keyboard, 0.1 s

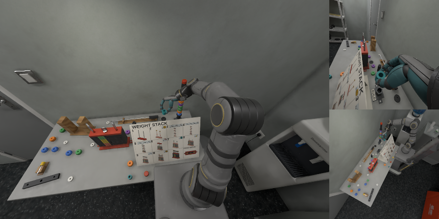R -1 485 416, -30 85 -44, -83 -1 56, 16, tips 12 24 104, 19 53 105, 3 52 105. Base. Camera 790, 0 75 66, 100 0 0

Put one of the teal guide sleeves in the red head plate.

> a24 r2 s5 x14 index -1 -1 0 middle 1 -1 0
